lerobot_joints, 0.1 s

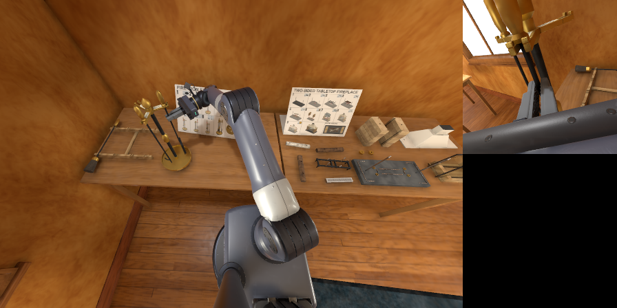R joints -23 70 43 79 96 -114, 532 441 335, -54 83 -14, 84 54 -1, 6. Torso joints 583. Base. Head 0 57. Camera 27 169 835, 53 -1 -85, 0 -100 1
{"j1.pos": -22.8, "j2.pos": 69.8, "j3.pos": 42.9, "j4.pos": 78.9, "j5.pos": 96.2, "j6.pos": -114.5, "grip.pos": 6, "t1.pos": 583.1, "forward.pos": 0.0, "left.pos": 0.0, "turn_left.pos": 0.0, "pan.pos": -0.1, "tilt.pos": 57.3}

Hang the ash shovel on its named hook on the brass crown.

{"j1.pos": -22.8, "j2.pos": 69.9, "j3.pos": 42.7, "j4.pos": 78.8, "j5.pos": 96.3, "j6.pos": -114.4, "grip.pos": 24, "t1.pos": 583.1, "forward.pos": 0.0, "left.pos": -0.2, "turn_left.pos": 0.0, "pan.pos": -0.2, "tilt.pos": 57.3}
